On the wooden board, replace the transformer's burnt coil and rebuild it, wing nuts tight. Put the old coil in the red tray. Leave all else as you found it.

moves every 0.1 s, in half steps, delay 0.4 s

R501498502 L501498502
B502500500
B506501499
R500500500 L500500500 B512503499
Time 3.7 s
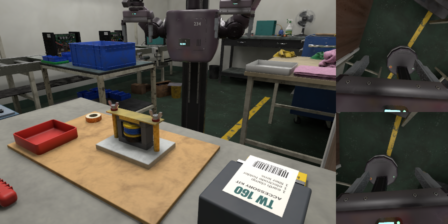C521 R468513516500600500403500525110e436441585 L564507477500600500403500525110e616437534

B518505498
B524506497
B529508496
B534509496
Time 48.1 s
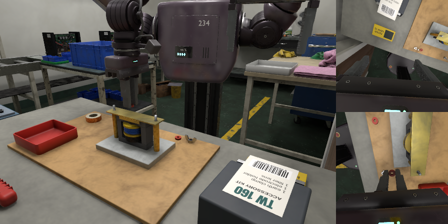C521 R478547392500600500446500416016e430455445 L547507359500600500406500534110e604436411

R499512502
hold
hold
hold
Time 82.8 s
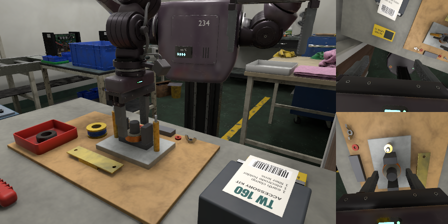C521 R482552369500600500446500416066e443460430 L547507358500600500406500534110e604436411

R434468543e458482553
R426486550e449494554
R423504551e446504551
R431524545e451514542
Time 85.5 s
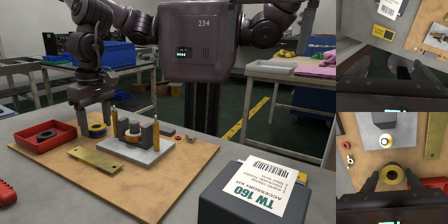C521 R453563388500600501446500416066e421464449 L547507358500600500406500534110e604437411

R501498502500500500460
R501498502500500500460
R499498502500500500460
hold
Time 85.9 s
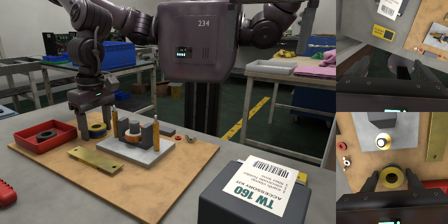C521 R453564388500600500446500416066e419467448 L547507359500600500406500534110e604437411

hold
R501500502500500500460
R501500502500500500490
R501500502500500500490
R501498502500500500490
R501486502
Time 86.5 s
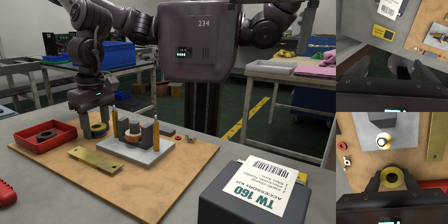C521 R453564388500600501446500416052e419467448 L547507358500600500406500534110e604437411

R502472501
R502456499
R506442500
R509432496
R514432494
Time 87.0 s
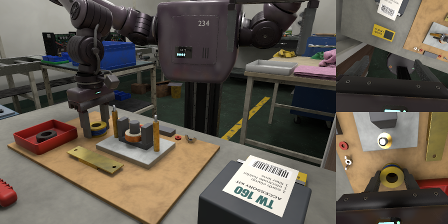C521 R453563388500600501446501416052e419467448 L547507358500600500406500534110e604437411

R522434488e528462496
R530440483e541452493
R535452479e544462485
R540462476e538478477
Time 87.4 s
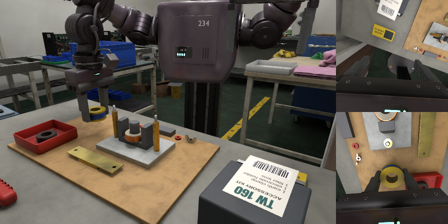C521 R455550387500600500446500416052e420462451 L547507359500600500406500534110e604437411

R543474475e535488471
R544486475e534494468
R542496477
R537500479
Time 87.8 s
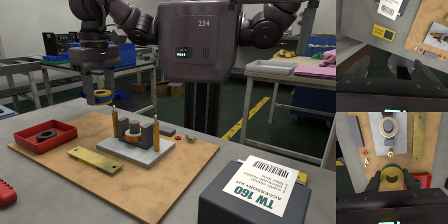C521 R460539383500600501446500416052e428454449 L547507359500600500406500534110e604437411

R535506481
R532510482498500499500
R530514482
R530518483
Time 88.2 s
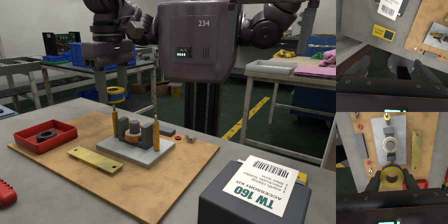C521 R471536377500600501446501416052e435452443 L547507358500600500406500534110e604437411

R527522485
R522524488
R515520492
R509516498
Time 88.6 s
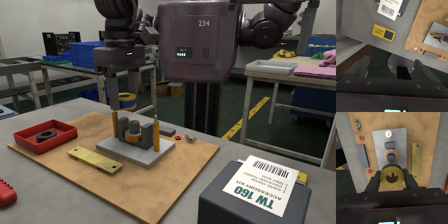C521 R478539372500600500446500416052e440453437 L547507358500600500406500534110e604437411

R502512501
R499508502
hold
hold
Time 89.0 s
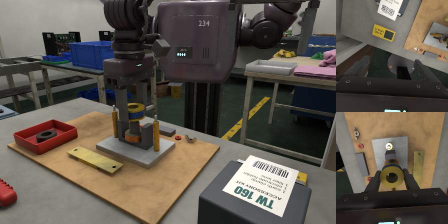C521 R482544369500600500446500416052e443456432 L547507358500600500406500534110e604437411

R499498504
hold
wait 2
R499502502
R499508502
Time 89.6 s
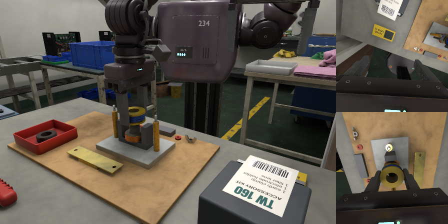C521 R482546369500600500446500416052e443457431 L547507358500600500406500534110e604437411

R501512502e506502493
R499514504
R499516504
R499518502
R499518502
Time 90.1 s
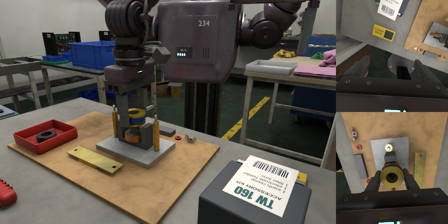C521 R482547369500600500446500416052e443458431 L547507358500600500406500534110e604437411

R499516504
R499508504
hold
hold
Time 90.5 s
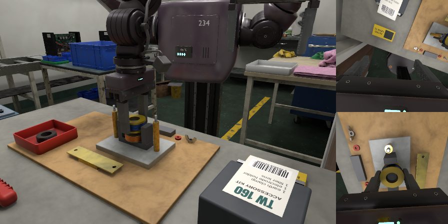C521 R482551369500600500446500416052e443459430 L547507358500600500406500534110e604436411

R499500502500500500511
hold
hold
hold
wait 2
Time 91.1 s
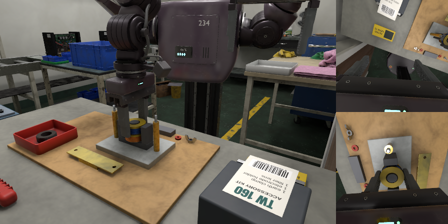C521 R482553369500600500446500416052e443460430 L547507358500600500406500534110e604436411

R501486502
R499466502
R501454504
R506458510
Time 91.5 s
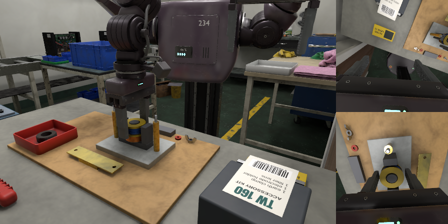C521 R482554369500600500446500416063e443460429 L547507358500600500406500534110e604436411

R513470527
R529480550e493486517
R541498568e489490516
R545518577
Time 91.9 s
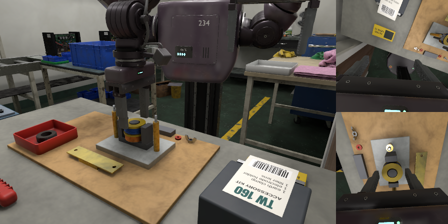C521 R483546370500600500446500416063e443458431 L547507358500600500406500534110e604436411

R540538570
R530554554
R519558535
R512552518
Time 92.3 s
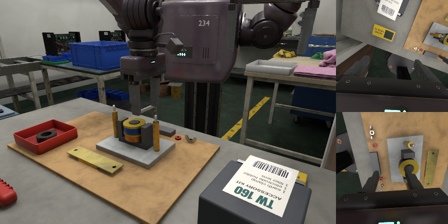C521 R490544381500600500446500416063e441455435 L547507358500600500406500534110e604436411

R504536509
R501514504
hold
hold
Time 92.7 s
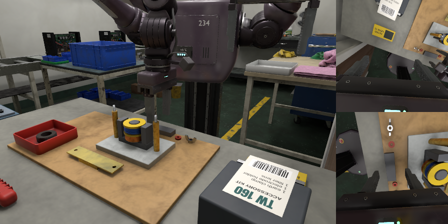C521 R496556391500600500446500416063e439460433 L547507358500600500406500534110e604436410

R499506502500500500480e504498499
R499514502
R499518504
R499518504
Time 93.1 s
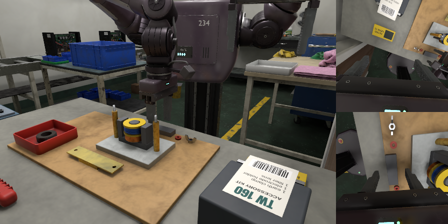C521 R496559392500600500446500416063e439462431 L547507358500600500406500534110e604436411

R499512502
R499504502
hold
hold
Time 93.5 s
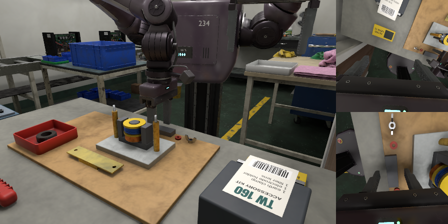C521 R496562392500600500446500416059e440463430 L547507358500600500406500534110e604437411

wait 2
R499498502500500500460
R499498502500500500460
R499498502500500500460
hold
R499500502500500500470
hold
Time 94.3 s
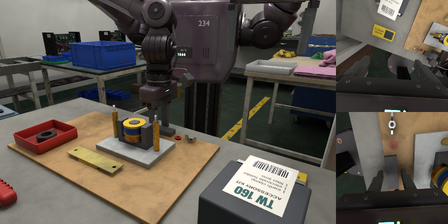C521 R496563392500600500446500416043e440463430 L547507358500600500406500534110e604437411

R498486499
R497462497
R490440485
R478428467
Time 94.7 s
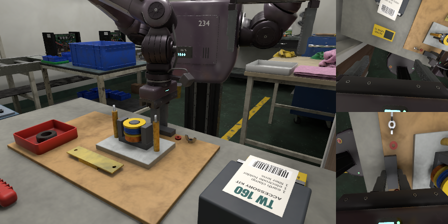C521 R496563392500600501446500416027e440463430 L547507358500600500406500534110e604437411

R468428451e510468517
R461438441e516472511
R460454437e519484499
R461470441e521494491
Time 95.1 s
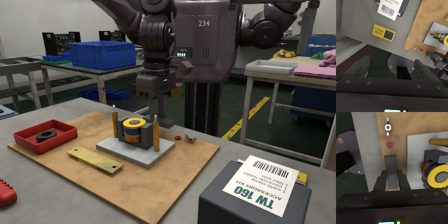C521 R495554389500600501446500416026e439460432 L547507358500600500406500534110e604437411

R469488454e518500488
R481502472
R491510487
R497510497
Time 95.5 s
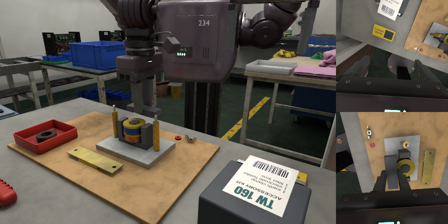C521 R486542375500600501446501416026e442455434 L547507358500600500406500534110e604436410

R499504502498500499500
R499500504
R499500504
hold
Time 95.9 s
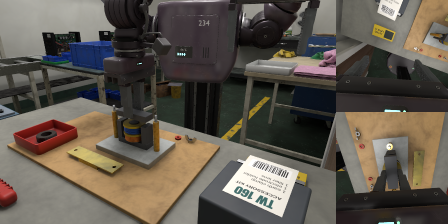C521 R482543369500600501446501416026e444455432 L547507358500600500406500534110e604436411

hold
hold
R499500502
R499504502
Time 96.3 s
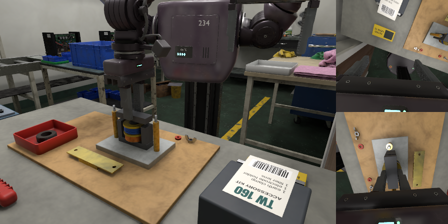C521 R482544369500600500446500416026e444456432 L547507358500600500406500534110e604436411

R499508502
R499508502
hold
hold
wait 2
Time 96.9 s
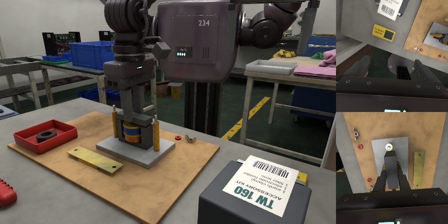C521 R482545369500600500446500416026e444457432 L547507358500600500406500534110e604436411

R499500504
hold
hold
R499502504500500500522
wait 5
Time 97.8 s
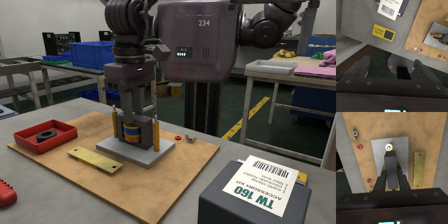C521 R482546369500600500446500416026e444457432 L547507358500600500406500534110e604436411

hold
hold
R499490502
R499474502
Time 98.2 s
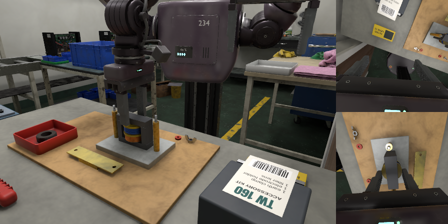C521 R482546369500600500446500416048e443457431 L547507358500600500406500534110e604436410

R492468498
R479472488
R461486476
R444504463
R435522459
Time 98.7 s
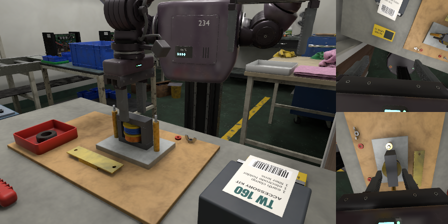C521 R482543369500600500446500416048e444456432 L547507358500600500406500534110e604436411

R437540459
R449554469e503532476
R465566478e500536477
R479562488e497536480
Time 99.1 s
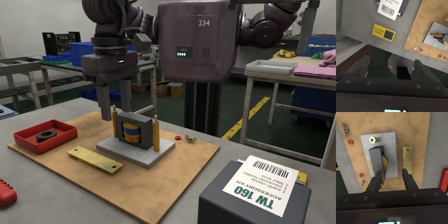C521 R472542363500600501446500416048e444456432 L547507358500600500406500534110e604436411

R489550495e494534484
R496530501e495526488
R499512502
hold
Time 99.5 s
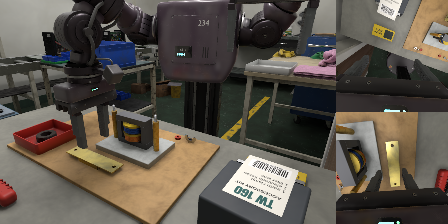C521 R462555356500600501446501416048e444462427 L547507358500600500406500534110e604436411

hold
hold
hold
R499506504
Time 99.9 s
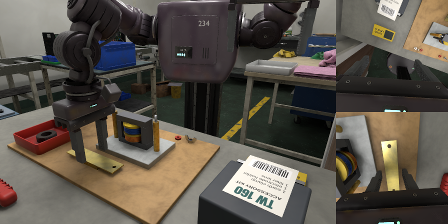C521 R461560355500600500446500416048e443467425 L547507358500600500406500534110e604437411

R501512504
R501518502
R499518502
R499510502
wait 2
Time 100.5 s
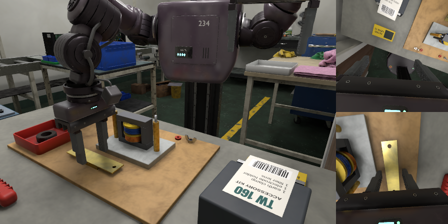C521 R461562355500600500446500416048e442468425 L547507358500600500406500534110e604437411

R499498504500500500460
R499498504500500500460
R499500502500500500460
hold
hold
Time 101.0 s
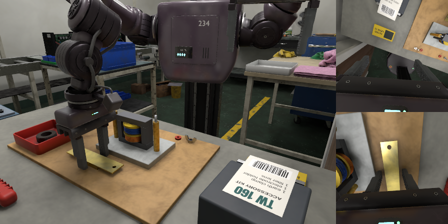C521 R461564355500600500446500416048e442469425 L547507358500600500406500534110e604437411

R501498502500500500464
R501492504
R505468505
R510438509
R524416519
